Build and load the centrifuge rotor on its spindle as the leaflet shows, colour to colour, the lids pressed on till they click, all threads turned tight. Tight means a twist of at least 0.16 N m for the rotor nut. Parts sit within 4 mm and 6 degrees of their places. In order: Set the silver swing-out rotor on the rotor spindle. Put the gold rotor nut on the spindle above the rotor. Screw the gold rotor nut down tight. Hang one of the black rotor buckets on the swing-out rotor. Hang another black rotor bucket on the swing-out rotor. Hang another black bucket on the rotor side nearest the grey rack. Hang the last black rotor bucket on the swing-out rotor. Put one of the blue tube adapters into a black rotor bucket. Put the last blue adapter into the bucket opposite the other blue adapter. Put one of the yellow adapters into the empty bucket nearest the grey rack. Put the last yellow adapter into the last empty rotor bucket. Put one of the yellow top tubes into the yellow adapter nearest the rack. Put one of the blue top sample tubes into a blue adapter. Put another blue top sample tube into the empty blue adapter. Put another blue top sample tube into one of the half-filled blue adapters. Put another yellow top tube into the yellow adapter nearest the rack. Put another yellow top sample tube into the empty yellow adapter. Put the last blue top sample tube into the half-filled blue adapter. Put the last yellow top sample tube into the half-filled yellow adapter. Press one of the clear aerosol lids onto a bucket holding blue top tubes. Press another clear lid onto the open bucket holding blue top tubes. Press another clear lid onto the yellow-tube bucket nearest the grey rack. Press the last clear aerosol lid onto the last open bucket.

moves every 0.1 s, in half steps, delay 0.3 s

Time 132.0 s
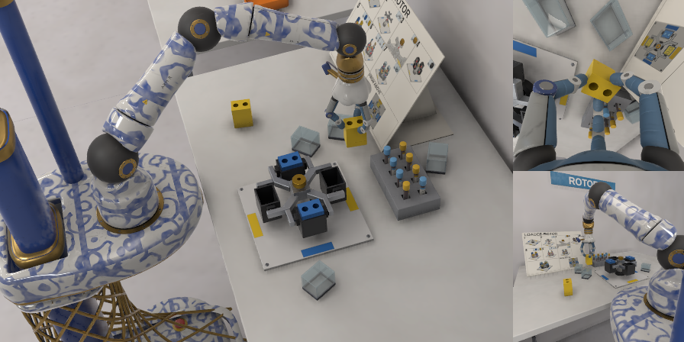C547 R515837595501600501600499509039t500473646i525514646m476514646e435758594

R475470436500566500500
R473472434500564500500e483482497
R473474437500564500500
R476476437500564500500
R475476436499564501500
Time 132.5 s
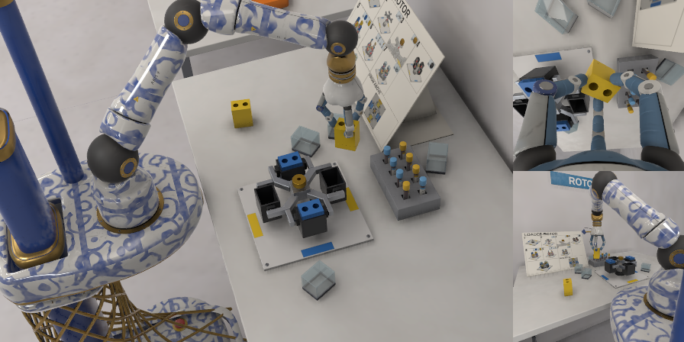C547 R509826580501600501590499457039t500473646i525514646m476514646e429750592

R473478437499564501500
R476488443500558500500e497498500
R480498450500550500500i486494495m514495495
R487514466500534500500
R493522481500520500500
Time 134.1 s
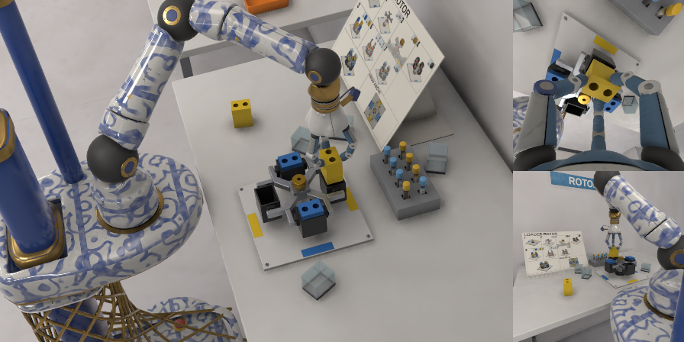C547 R500823556501600499525499403039t500474646i525514646m476514646e427749591

R500510500
R499510501
R497510500
R500510500
R501510499
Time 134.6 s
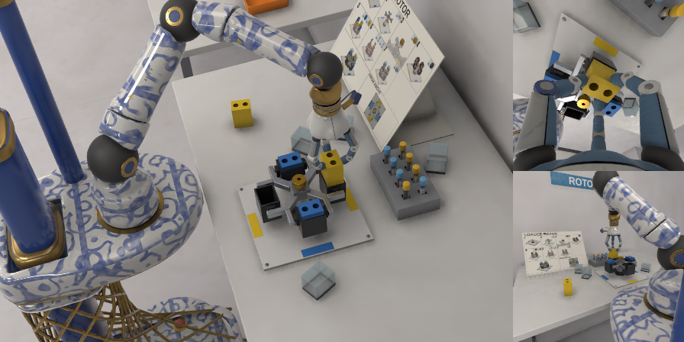C547 R500826556501600499525499403039t500474646i524514646m476514646e428749592

R500510500
R500510500
R500510500
R500510500
R500510500
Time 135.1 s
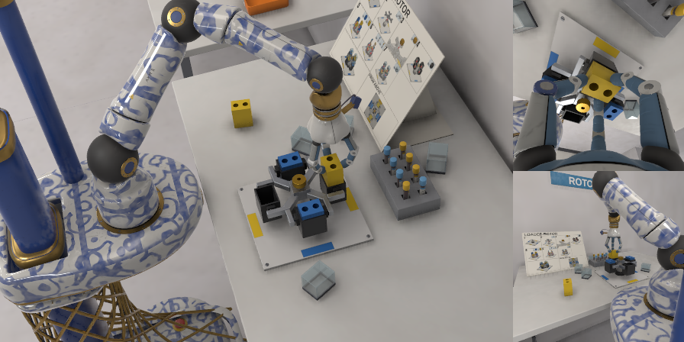C547 R500829556501600499525499403039t500474646i524514646m476514646e428750592

R499510499
R499512499
R500512500
R500510500
R500510500
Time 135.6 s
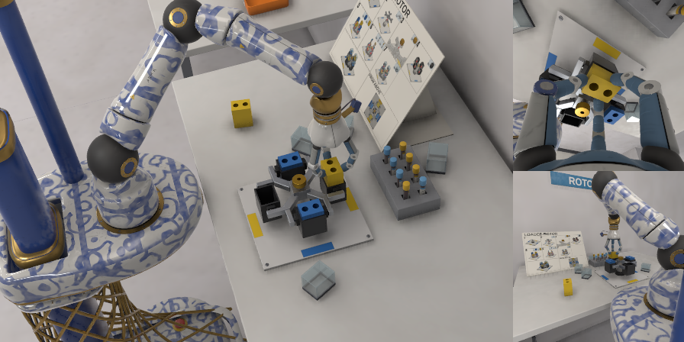C547 R500832556501600499525499403039t500474646i524515646m476514646e429751592

R500510500
R500510500
R500510500
R500510500
R500510500e504508507
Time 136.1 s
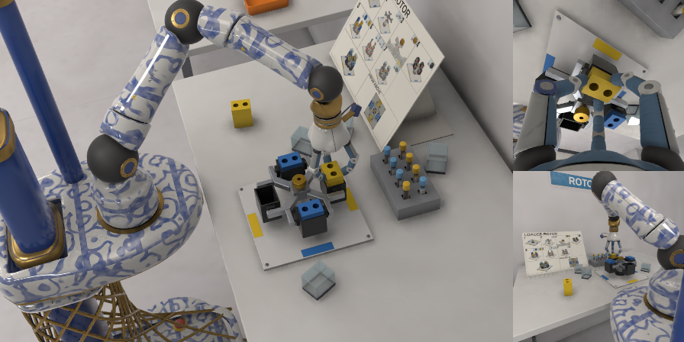C547 R500835556501600499525499403039t500474646i524515646m476514646e430752593

R500508500
hold
hold
Rt500506498i489496496m511496496
Rt500502499i496499499m504499499
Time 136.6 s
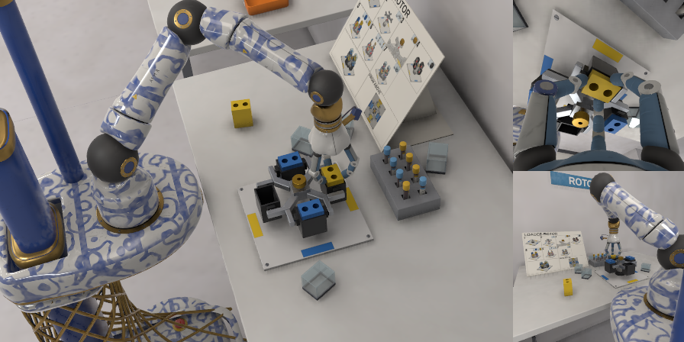C547 R500838556501600499525499403039t500474646i524514646m476514646e430753594

Rt500499500i501500500m499500500
Ri501501500m499501500
Rt500498500i501501500m499501500
Rt500497500i502501500m498501500
Rt500494500i505503500m495503500
Rt500490500i508505500m490506500
Ri507504500m492505500
Rt500494500m496503500
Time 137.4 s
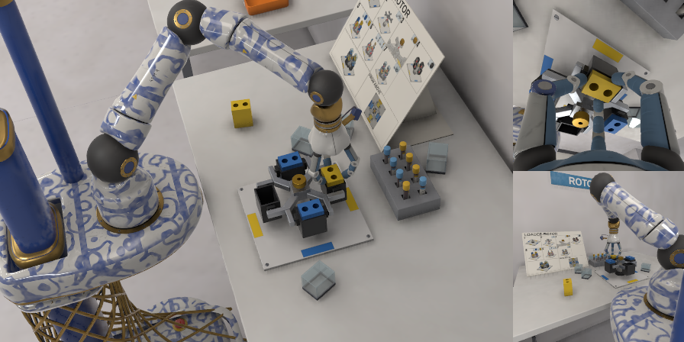C547 R500838556501600499525499403045t500471646i527516646m473515646e430753594

Rt500497501
hold
hold
R499478499
R497458500
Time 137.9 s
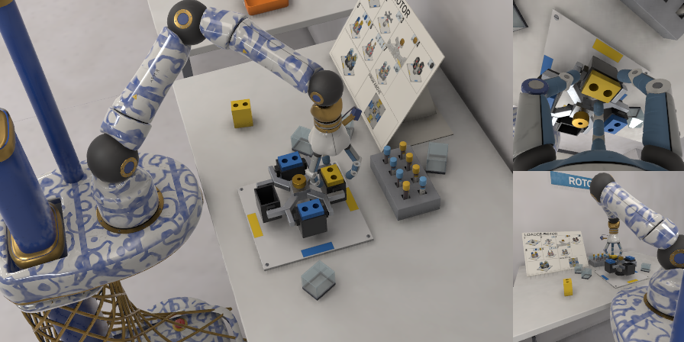C547 R500838556501600499525499403064t500460646i534520646m465521646e430753594

R494456508500496500500
R488468519500490500500
R471482544500478500500
R450494567499464501500e440476524
R437504587500454503500m500499500e426474526
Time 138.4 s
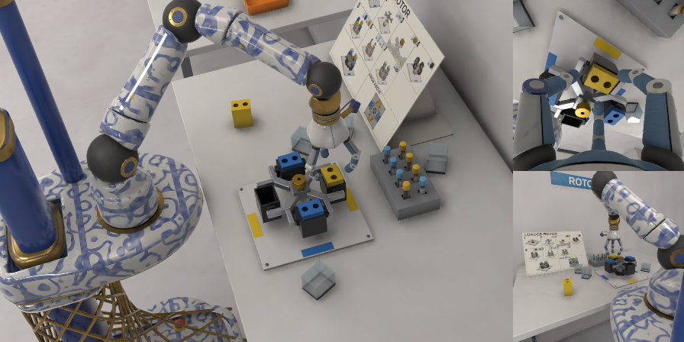C547 R499830557501600499527499404064t500460647i535520646m465521646e427749593

R431510599500450503500e420472520
R428512601501446501500e418472515
R425514601501446501500
R426514603500446503500
R426514603500446503500
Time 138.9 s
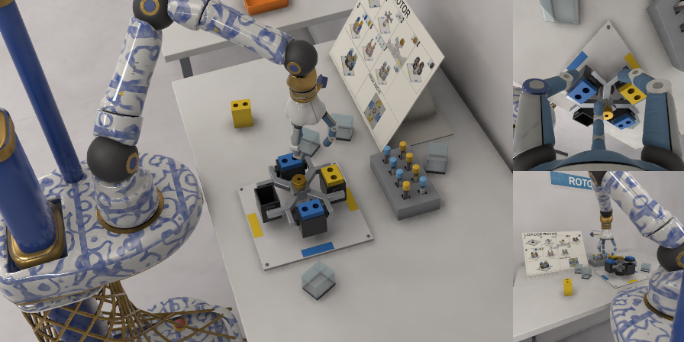C547 R486830575501600499556499417064t500460647i535520646m465520646e411743598

R426512603501446501500e438488501
R427514600501448501500
R428514601501448501500
R429516600501448501500
R431522593501450501500
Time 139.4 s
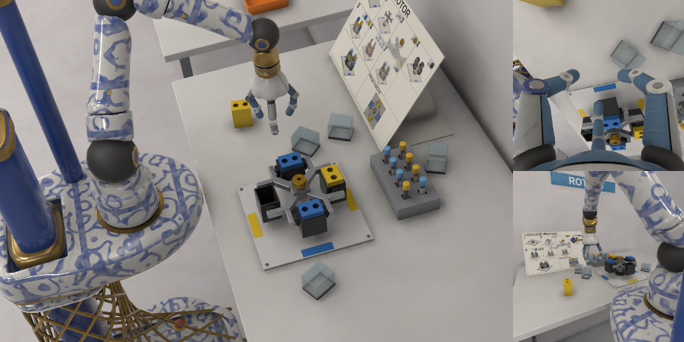C547 R464834605501600500591499459064t500460647i535520646m465520646e388738599

R438530583501456501500e475512518
R459534558501470501500
R479532531501484501500
R493520510501494501500
hold
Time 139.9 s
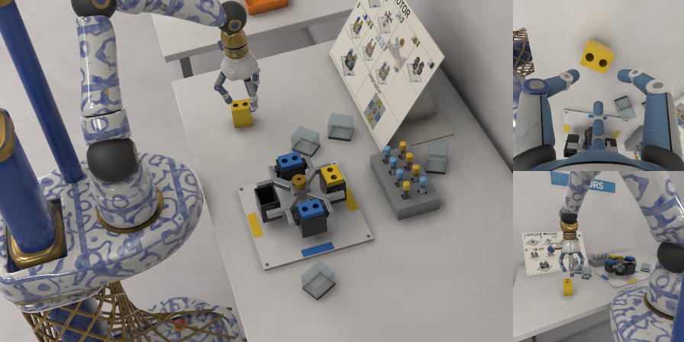C547 R446841629500600500600500502064t500460647i535520646m465520646e380739602

R500500500
hold
hold
hold
R501510499t500503500i498499500m502499500
R501522499t500509500i493496500m507496500
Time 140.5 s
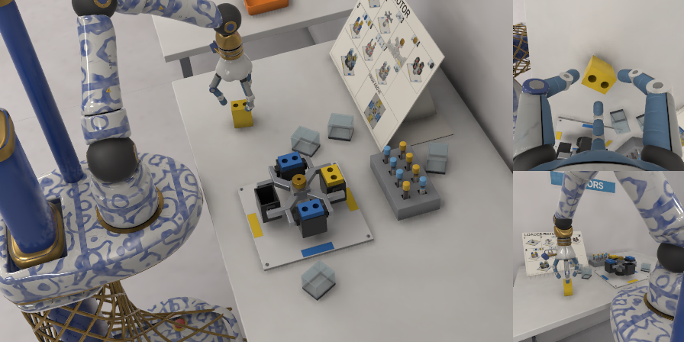C547 R445844632500600500600500507064t500460647i535520646m465520646e381740603

R503524500t500512500i490494500m510495500
R500520500t500512500i490494500m510495500
Rt500501500i498498500m505497500
R500502500t500504499i496497499m504498499
Rt500507497i491495497m508495497
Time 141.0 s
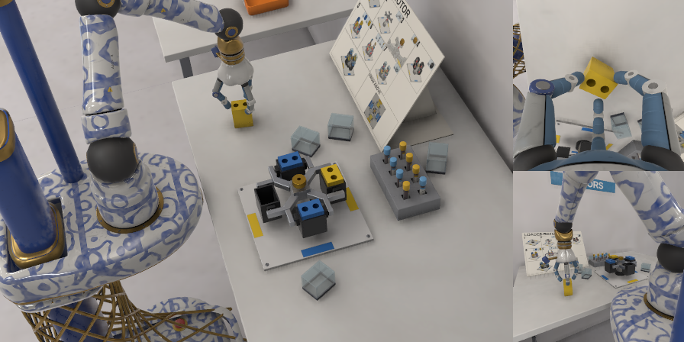C547 R445849632500600500600500507044t500471647i526515647m473515646e382742605

Rt500512496i486493495m513493495
Ri487493495m513493495
hold
Rt500508497
hold
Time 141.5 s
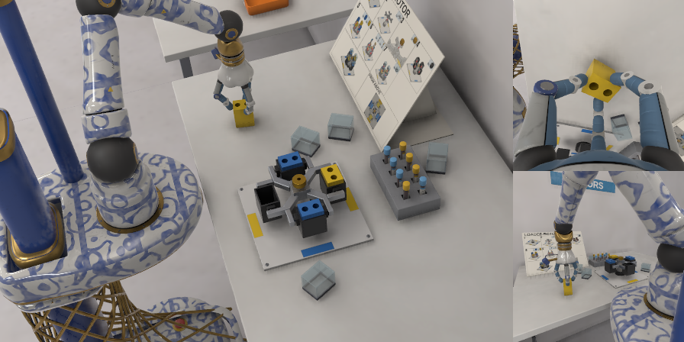C547 R445849632500600500600500507039t500474646i525514646m475514646e382742605

hold
R500480500
R500460497
R502456487500504500500
R505462473500512500500
R510464447500526500500e489480471
R515462417500538500500e491476464
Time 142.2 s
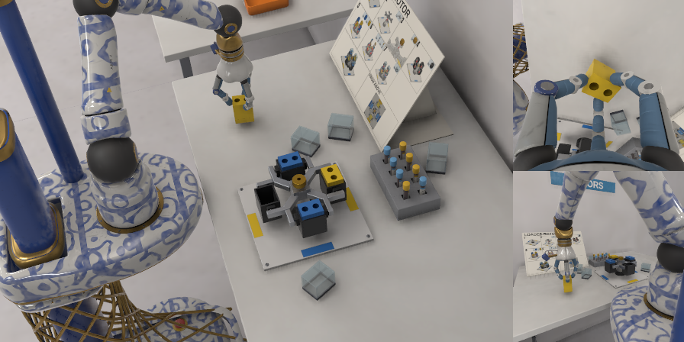C547 R445844631500600500600500507039t500474646i525514646m476514646e381740603

R518464397500546500500
R521466389497552500500
R523468385497554500500
R522468383497554500500e498486472
R522466383497554500500i487494495m513494495e499492482
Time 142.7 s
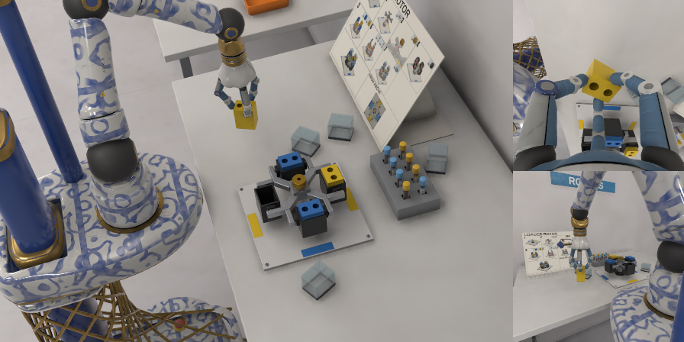C547 R449833609500600501596500471039t500474646i525514646m476514646e380732591

R520466385497554500500e506494489
R523466385497552500500e511496495
R522468383497552500500
R522468383497554500500
R520470385497554500500
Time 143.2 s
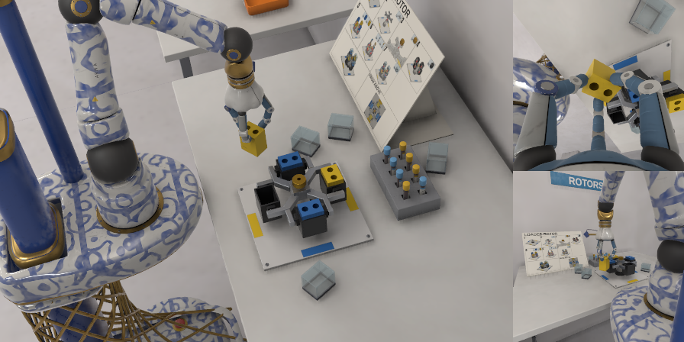C547 R455825581501600501574500433039t500474646i525514646m476514646e380729585

R520480393497550500500
R519492407499542499500
R513508438499528499500
R507518466497516500500
R503514486
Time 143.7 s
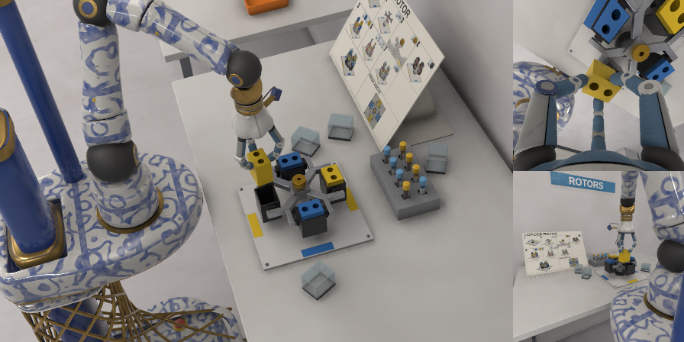C547 R461819550501600501532500405039t500474646i525514646m476514646e391728581

hold
R500500500
hold
Ri486495494m513495495
hold
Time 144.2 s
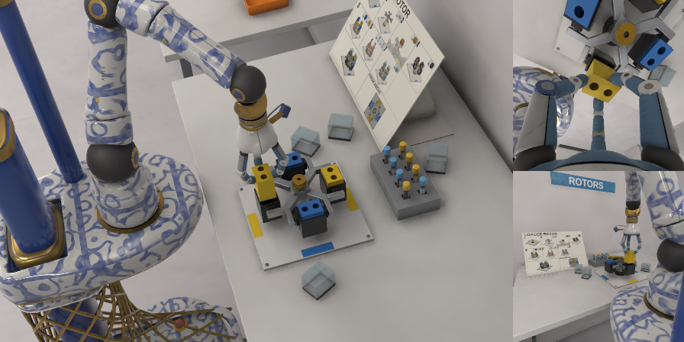C547 R461821545501600500525499403039t500474646i525514646m476514646e394728580

hold
R500502500
R503506500
R504508502500498500500
R503510503
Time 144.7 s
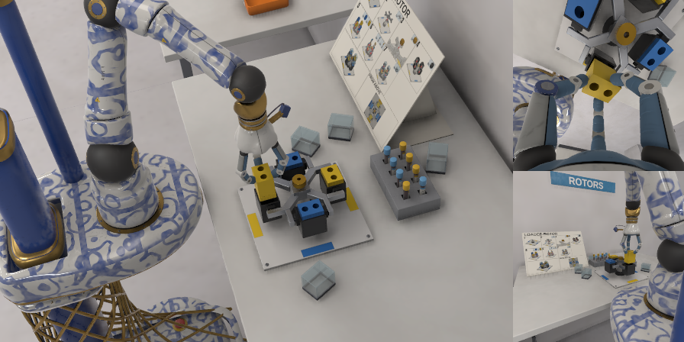C547 R461821546501600499525499403039t500474646i524514646m476514646e394728581

R501510501
R500510500
R500510500
R500510500
R500512500
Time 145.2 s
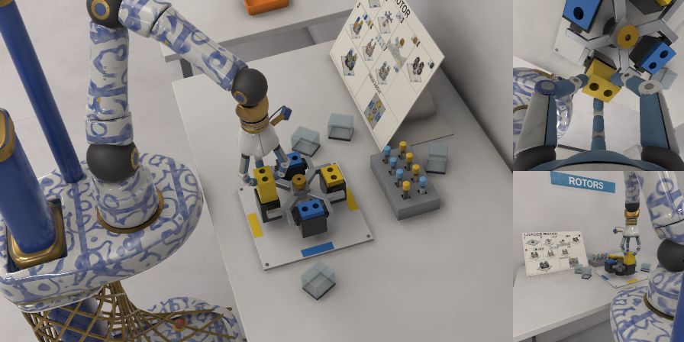C547 R462824546501600499526499404039t500474646i524514646m476514646e396728580

R500512500
R500510500
R500510500
R500510500
R500510500
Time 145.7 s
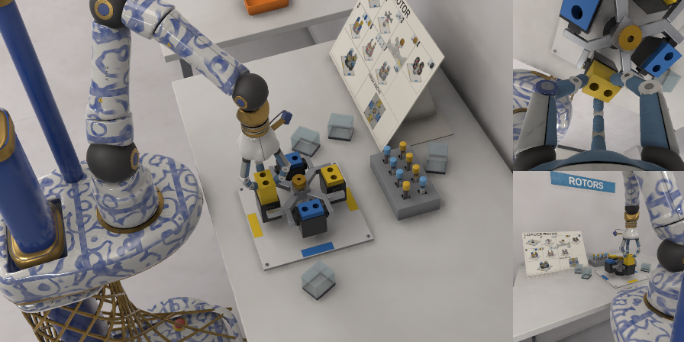C547 R462828546501600499526499404039t500474646i524514646m476514646e397729580

R500512500
R501512499m514496495
R501510499
R500510500
R500510500
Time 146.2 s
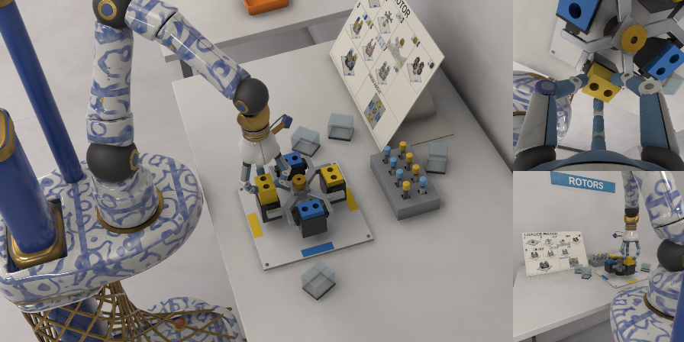C547 R462831546501600499526499404039t500474646i524514646m476514646e398729580

R500510500
R500512500
R500512500
R501510501
R500510500
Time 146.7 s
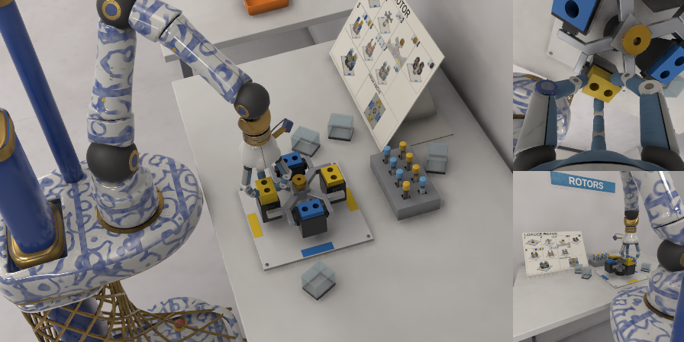C547 R462834546500600499526499403039t500475646i525514646m476515646e401730580

R500510500
R500510500
R500508500
hold
hold
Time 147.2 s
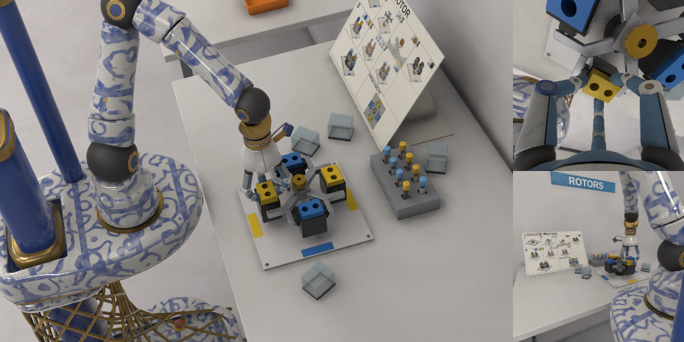C547 R462837546500600499526499404039t500475646i525514646m476515646e402730581

hold
Rt500503499i493497498m507498498
Rt500499500i499500500m501500500
Ri501500500m499500500
Rt500498500i501501500m499501500
Rt500498500i502501500m498501500
Rt500497500i502502500m498502500
Rt500490500i507504500m492505500
Rt500490500i507504500
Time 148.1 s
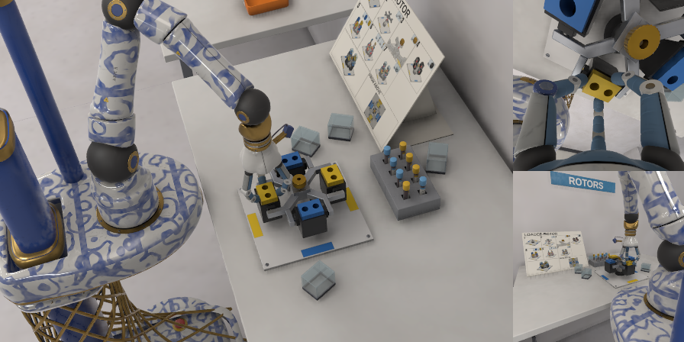C547 R462837546501600499526499404042t500473646i526515646m474515646e403730581

Rt500491500
hold
hold
hold
R500480500t500502500i498499500m502498500
